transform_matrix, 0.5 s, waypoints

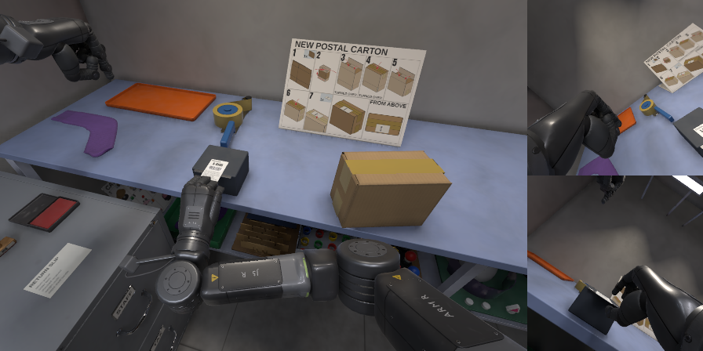R 552 81 888, 86 -14 -48, 48 -7 88, 13, tips 15 27 124, 15 66 125, 7 44 74, -10 40 66, -22 39 60. L 648 236 1118, 45 -21 -87, -79 36 -50, 0, tips 21 -44 80, 17 -48 125, 6 -44 74, -10 -40 66, -22 -39 60. Base. Head -6 36. Camera 140 -7 1307, 73 -8 -68, -10 -99 1
right matrix: 0.155 0.478 0.865 0.552 0.988 -0.074 -0.136 0.081 -0.001 0.875 -0.484 0.888; gripper: 0.013; thumb: 0.015 0.027 0.124; index: 0.015 0.066 0.125; middle: 0.007 0.044 0.074; ring: -0.010 0.040 0.066; little: -0.022 0.039 0.060
left matrix: -0.419 -0.786 0.454 0.648 -0.908 0.363 -0.208 0.236 -0.001 -0.500 -0.866 1.118; gripper: 0.000; thumb: 0.021 -0.044 0.080; index: 0.017 -0.048 0.125; middle: 0.006 -0.044 0.074; ring: -0.010 -0.040 0.066; little: -0.022 -0.039 0.060
base: 0.000 0.000 0.000
head: -0.103 0.628

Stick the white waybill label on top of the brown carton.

right matrix: 0.153 0.480 0.864 0.575 0.988 -0.073 -0.134 0.077 -0.002 0.874 -0.485 0.886; thumb: 0.015 0.027 0.125; middle: 0.006 0.044 0.074; ring: -0.011 0.041 0.066; little: -0.021 0.039 0.059
left matrix: -0.419 -0.786 0.454 0.648 -0.908 0.364 -0.207 0.237 -0.002 -0.499 -0.866 1.118; ring: -0.010 -0.040 0.067
